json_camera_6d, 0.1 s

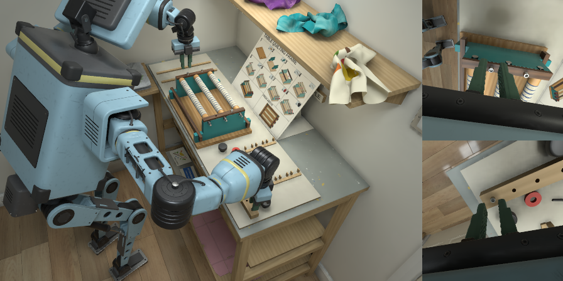R 141 207 1097, -3 70 71, -22 -70 68, 20. L -110 -332 1472, -3 70 71, 93 -23 27, 20. Base. Camera 992, 3 -70 -71
{"right": {"position": [0.141, 0.207, 1.097], "rotation": [-0.975, 0.134, -0.178, -0.220, -0.700, 0.679], "gripper": 0.020}, "left": {"position": [-0.110, -0.332, 1.472], "rotation": [-0.359, -0.674, 0.646, 0.933, -0.234, 0.274], "gripper": 0.020}, "base": [0.000, 0.000, 0.000]}

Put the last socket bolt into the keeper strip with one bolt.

{"right": {"position": [0.141, 0.207, 1.097], "rotation": [-0.975, 0.135, -0.179, -0.221, -0.699, 0.680], "gripper": 0.020}, "left": {"position": [-0.104, -0.323, 1.464], "rotation": [-0.656, -0.552, 0.514, 0.754, -0.449, 0.479], "gripper": 0.020}, "base": [0.000, 0.000, 0.000]}
